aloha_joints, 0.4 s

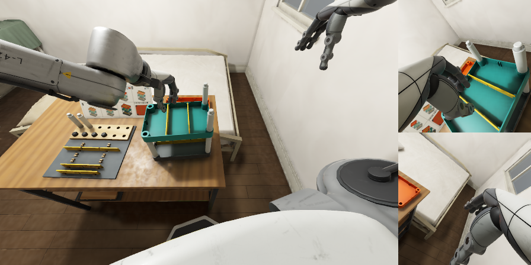R joints 57 123 -39 115 -79 68 -142, 443 -461 444, 0 0 -100, 95 -30 0, 104, tips 9 -10 133, 25 112 135, 6 113 135, -11 113 131. L joints 113 50 -104 132 57 -45 82, 526 -35 298, 1 -1 -100, -75 66 -1, 34, tips 14 -26 135, 26 -76 135, 7 -76 135, -11 -43 71. Torso joints 695. Base. Head -17 52. Camera 126 -25 627, 59 -18 -79, -30 -95 0
[1.965, 0.878, -1.813, 2.303, 0.998, -0.782, 1.437, 0.32, 0.014, -0.026, 0.135, 0.026, -0.076, 0.135, 0.007, -0.076, 0.135, -0.011, -0.043, 0.071, 1.001, 2.150, -0.685, 2.002, -1.382, 1.193, -2.479, 1.00, 0.009, -0.010, 0.133, 0.025, 0.112, 0.135, 0.006, 0.113, 0.135, -0.011, 0.113, 0.131, 0.695, 0.000, 0.000, 0.000, -0.301, 0.901]

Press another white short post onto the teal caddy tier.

[1.886, 1.020, -1.884, 2.275, 0.935, -0.809, 1.456, 0.33, 0.014, -0.026, 0.135, 0.026, -0.075, 0.135, 0.007, -0.075, 0.135, -0.011, -0.043, 0.071, 1.001, 2.150, -0.685, 2.001, -1.383, 1.194, -2.479, 1.00, 0.009, -0.010, 0.133, 0.025, 0.112, 0.135, 0.007, 0.113, 0.135, -0.011, 0.113, 0.131, 0.695, 0.000, 0.000, 0.000, -0.301, 0.901]
